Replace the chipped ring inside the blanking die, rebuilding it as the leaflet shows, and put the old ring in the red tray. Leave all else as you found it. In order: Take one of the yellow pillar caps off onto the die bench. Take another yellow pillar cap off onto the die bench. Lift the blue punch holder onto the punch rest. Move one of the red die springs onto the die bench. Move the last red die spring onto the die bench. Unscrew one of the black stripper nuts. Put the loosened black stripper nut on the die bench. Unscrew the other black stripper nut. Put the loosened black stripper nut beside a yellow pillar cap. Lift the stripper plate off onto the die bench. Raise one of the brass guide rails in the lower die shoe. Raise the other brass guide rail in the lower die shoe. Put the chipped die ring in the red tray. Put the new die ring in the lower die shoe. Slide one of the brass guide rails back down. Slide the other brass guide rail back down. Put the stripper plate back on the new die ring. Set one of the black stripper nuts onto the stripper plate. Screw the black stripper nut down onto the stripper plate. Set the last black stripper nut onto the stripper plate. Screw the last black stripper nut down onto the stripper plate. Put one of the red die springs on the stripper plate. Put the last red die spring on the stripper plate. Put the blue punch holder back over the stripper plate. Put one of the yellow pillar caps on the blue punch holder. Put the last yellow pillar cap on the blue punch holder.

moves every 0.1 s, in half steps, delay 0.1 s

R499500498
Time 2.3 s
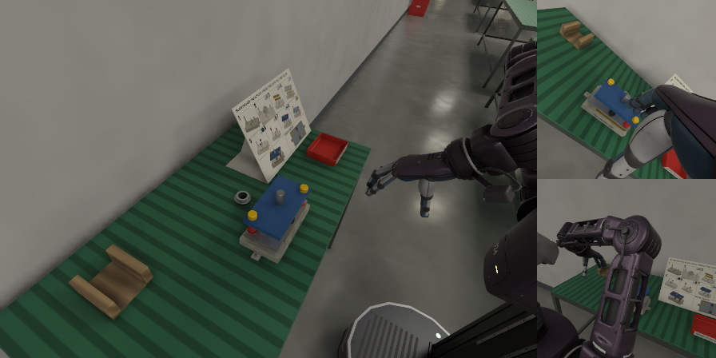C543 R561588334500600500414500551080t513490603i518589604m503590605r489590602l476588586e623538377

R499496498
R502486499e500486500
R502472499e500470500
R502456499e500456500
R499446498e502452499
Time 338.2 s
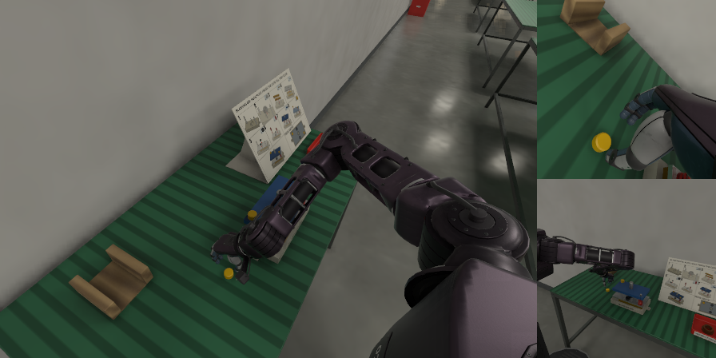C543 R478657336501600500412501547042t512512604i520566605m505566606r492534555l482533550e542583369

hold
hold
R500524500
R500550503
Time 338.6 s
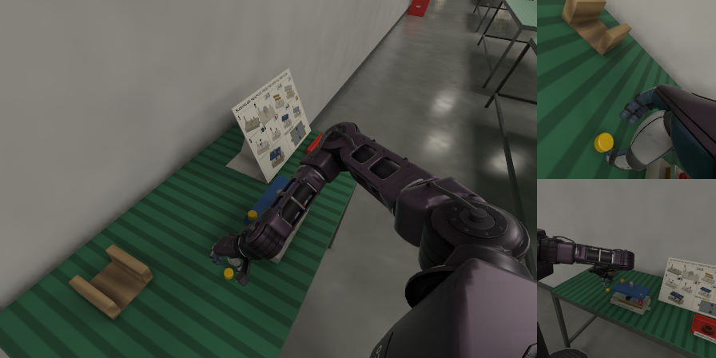C543 R479657336500600500412500547042t512512604i520566605m505566606r492534555l482533550e542583369

R502560501
R500550500
R500530497
hold
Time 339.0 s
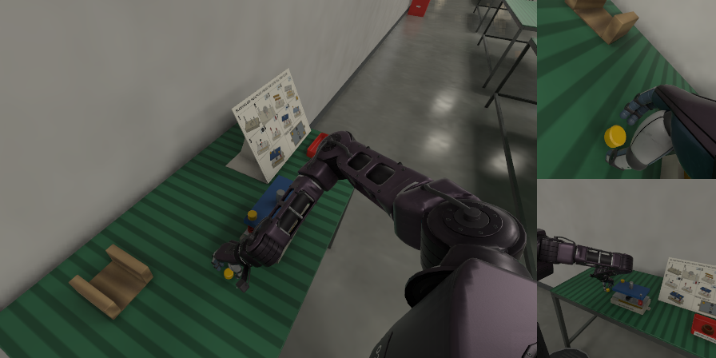C543 R479667336501600500412501547042t512512604i520566605m505566606r491534555l482533550e541589367

R501502498
Rt500506500i500494500m500494500
Rt500512500i500488500m500488500
Rt500512500i500488500m500487500
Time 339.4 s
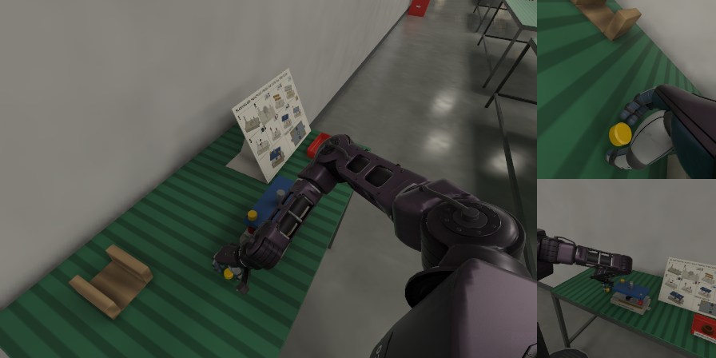C543 R479669336500600500412500547039t512513605i520565605m505565606r491534555l482533550e541590367

Rt500510500i500494500m500494500
Rt500501500i500495500m500495500
Rt501504498i500497499m500497498
Rt501510497i499495498m499494497r500500498l500500498
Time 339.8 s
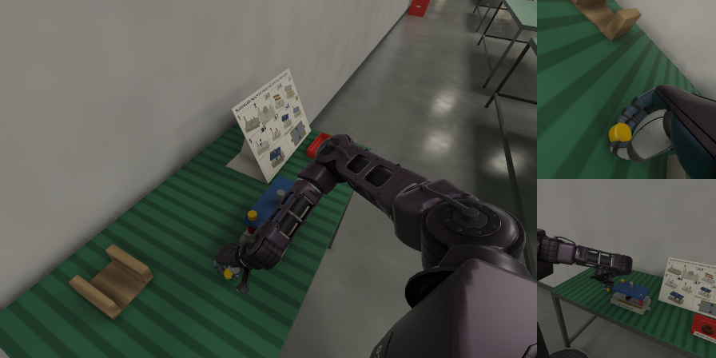C543 R479668336500600500412500547020t512522605i520555606m506555606r491534555l482533550e541590367

Rt502516495i499494498m499494497l501500498
Rt501515496r500500497
Rt501515496i499493498m500493498l501501498
Rr500500498
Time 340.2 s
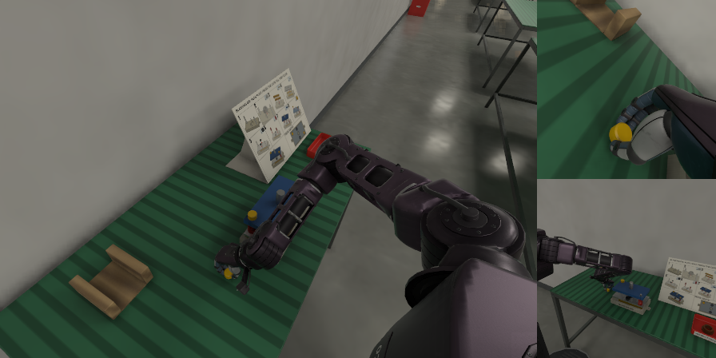C543 R479669336500600500412500547018t513523604i520554605m505554605r492534553l483533548e541590367

Rm500492497r500500498l500500498
hold
Rr500500498l500500498
R502482501
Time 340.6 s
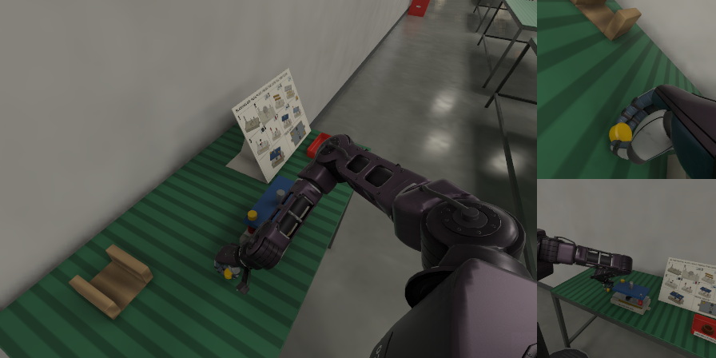C543 R479669336500600500412500547018t513523604i520554605m505554605r492534551l482533546e541590367

R506456505r500501498l500501498e513468513
R516428515e531448522
R527408527
R535398536t500514496r500501499l500501499
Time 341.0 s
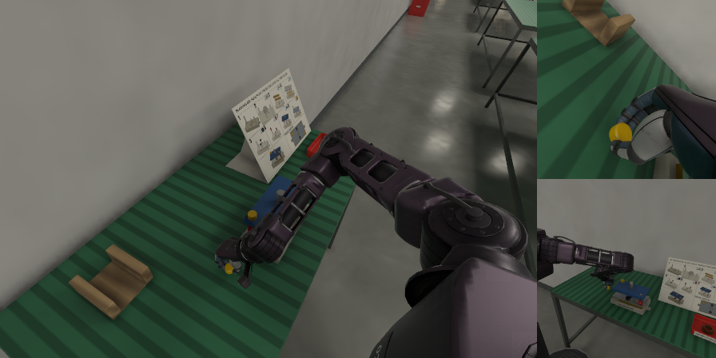C543 R480661338500600500412500547018t513523604i520554605m505554605r492534549l482534544e543585369

R541396538
R543398543
R548404549
R556416558r500501499
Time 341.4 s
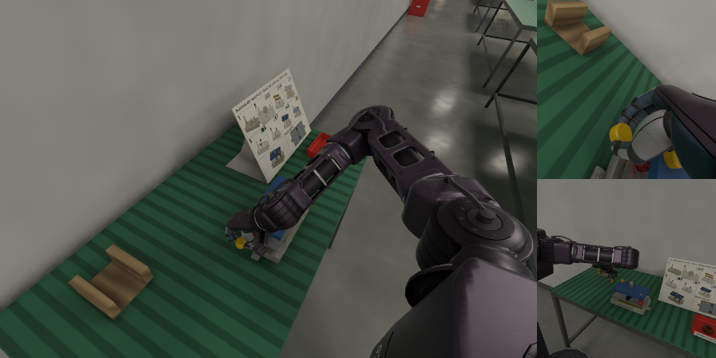C543 R487641346500600500412500547018t512523604i520554605m505554605r492535548l482535543e559573373

R564430567
R570444572
R573454578
R577466580
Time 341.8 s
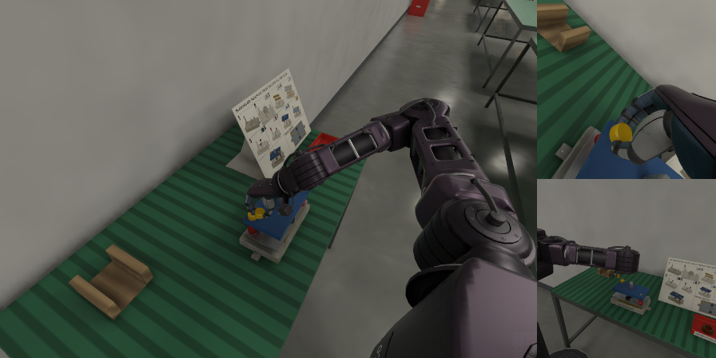C543 R499627359500600500412500547018t512523604i520554605m505554605r492536547l482535543e582568370

R578476584e597508450
R578488584
R575498582
R574518581
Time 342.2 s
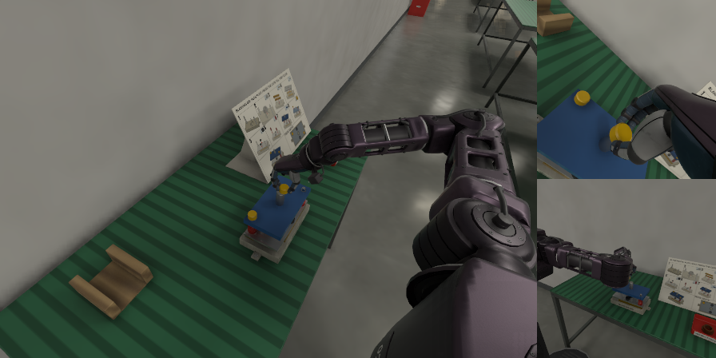C543 R515622375500600500412500547018t512523604i520554605m505554605r492536547l482535543e602568361

R569538574
R557556559e517504485
R537564540e503508497
R518552520
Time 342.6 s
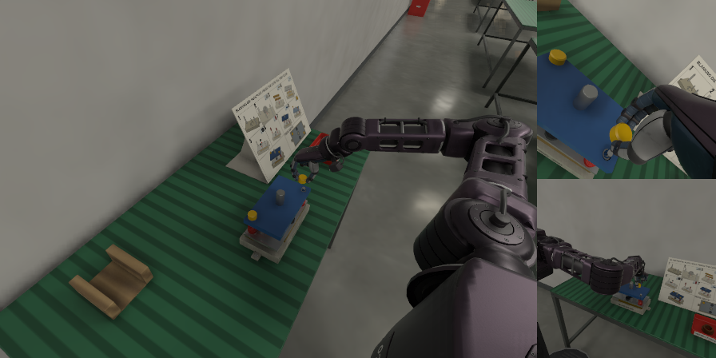C543 R528628390500600499412500547018t512523604i520554605m505554605r492536547l482535543e609568356

R505528507
hold
hold
hold
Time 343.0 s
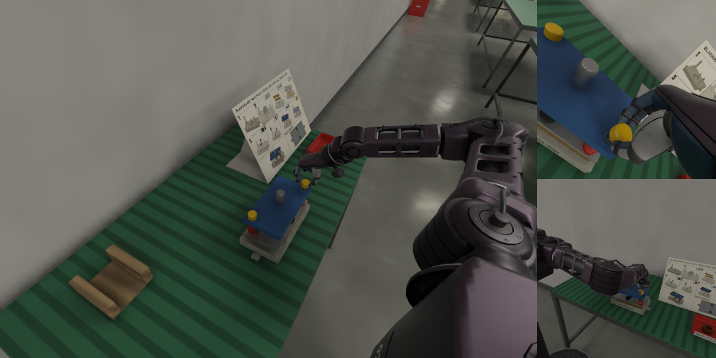C543 R531635393500600500412500547018t512523604i520554605m505554605r492536547l482535543e609569357

hold
hold
R497500497
hold
R497500497
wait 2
R497504497t502520493i498490496m500489495
R498512496t502522492i498489496
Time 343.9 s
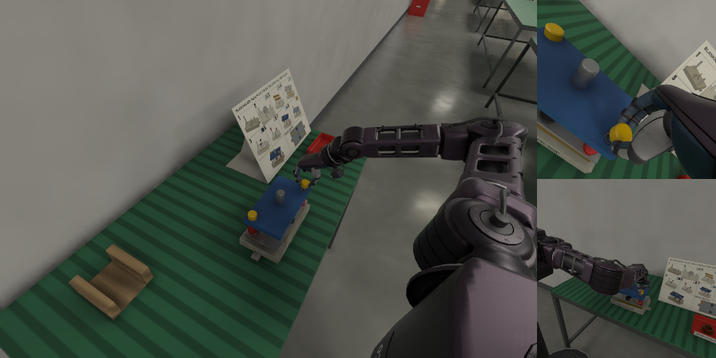C543 R531635393500600500412500547018t512523604i520553605m505554605r492536547l482535543e609569357

R498516496t502523492i498488496m500488495
R497514497
R497510497
hold
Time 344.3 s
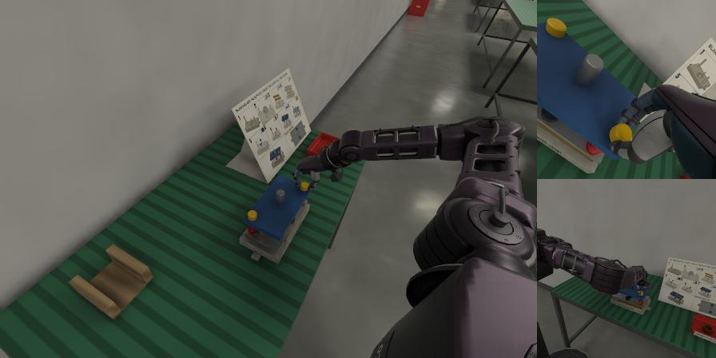C543 R530638392500600500412500547017t512523604i519553605m506554605r492536547l482535543e608569357

hold
hold
R498506499t504531486i498485495m498484493
R498512499t505533485i498484494m498483492
R498518499
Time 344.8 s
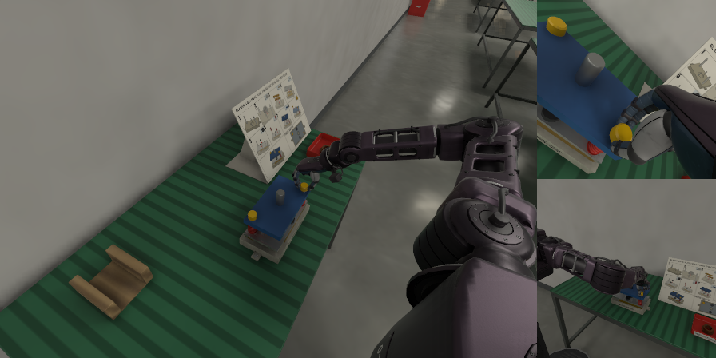C543 R530639392500600500412500547017t512524604i519552605m505554605r492536547l482535543e608569358

R498516499t504531486
R498512499t503530487i498486494m501485493
R498512499t503529488i498486495
Rt503528488i498487495m501486494
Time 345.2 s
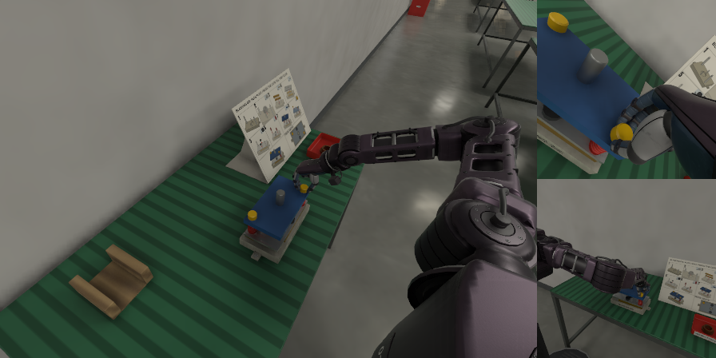C543 R530640392500600500412500547016t512524604i520552605m504553605r492536547l482535543e607569358

Rt502527489i498488496m500487495
Rt502526490m499488495
R500508497i498489496
R498504499t502525490
R498498499
R498494499
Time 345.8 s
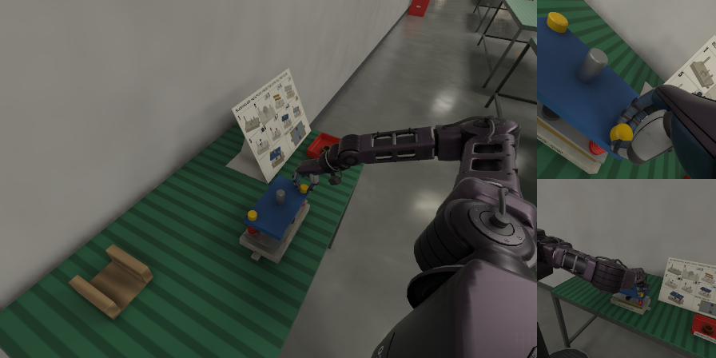C543 R530640392500600500412500547016t513523604i519552605m504553605r492536547l482535543e607569358

R498492499t502526490
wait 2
Rt501520493i499491497m500490496
Rt500507498i500497499m500497499
Rt500499500i500501500m500501500
Rt500497500i500503500m500503500
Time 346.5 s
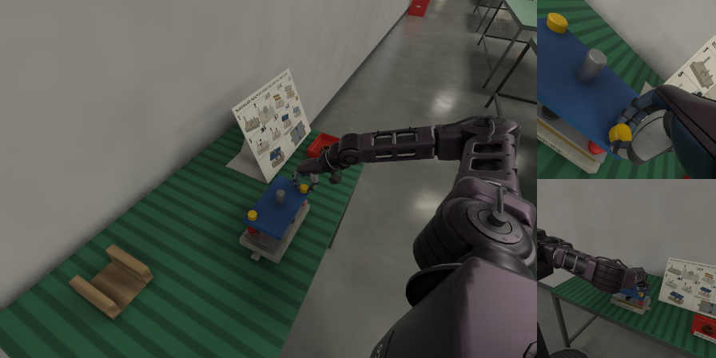C543 R530640392500600500412500547018t513522604i520553605m505554606r492536547l482535543e607569358

Rt500496500i499505500m500505500
Rt500490500i500513500m500512500r500500501l500499501
Ri500510500m500510500r500498505l500498505
Rt500495500r500499504l500499503
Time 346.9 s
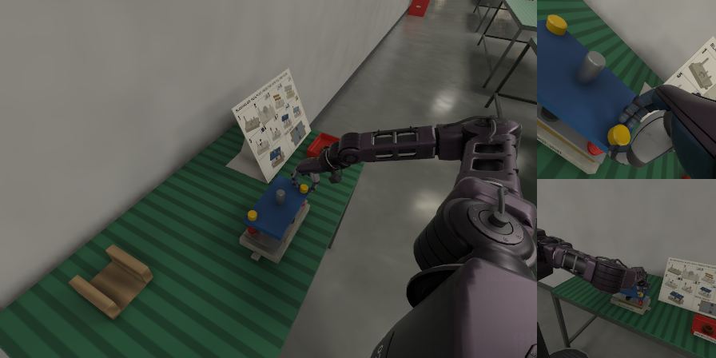C543 R530639392500600500412500547035t513515605i520563605m505563606r492536548l482534544e607569358

hold
Rm501500500r500498503l500500501
Rr500498503
hold
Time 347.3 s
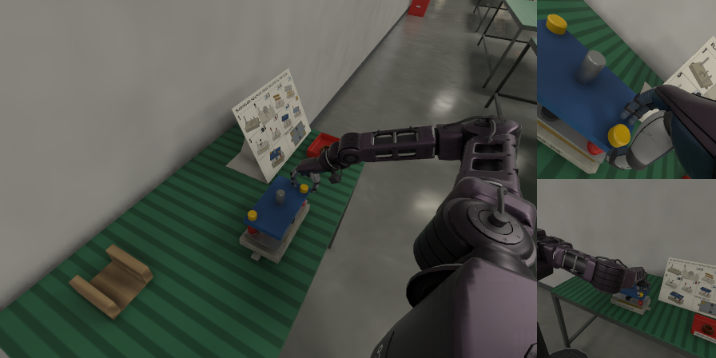C543 R530639392500600500412500547041t512512604i520566605m505567606r492533553l482533547e607569358

Rr500501502l501500503
hold
hold
R500476497
R502450491t500495500i500506500m500506500
